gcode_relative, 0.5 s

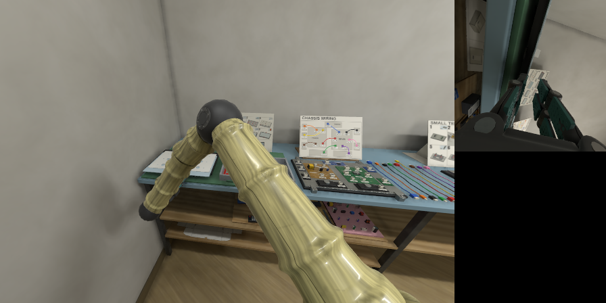R 828 145 54, 92 -39 0, 0 1 100, 23. Base. Head -8 27. Camera 141 -12 544, 88 -12 -46, -13 -99 0

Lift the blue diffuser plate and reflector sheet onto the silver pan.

G91 G1 X32.8 Y-11.2 Z-9.7
